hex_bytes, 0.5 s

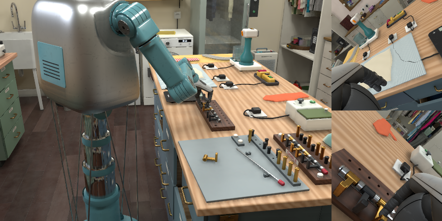R 179 582 1508, 0 100 0, 100 0 8, 1, tips 15 35 124, 16 57 125, 7 45 63. L -215 411 1901, 0 100 0, -85 0 -53, 96, tips 15 12 123, 21 -106 124, 4 -106 125. Base. Camera 632, 0 37 93, 100 0 0

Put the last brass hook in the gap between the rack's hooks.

800800800800800800E647FE7BF8017F18408008017F3848800800800800800800000800800800800800800800800800800800800
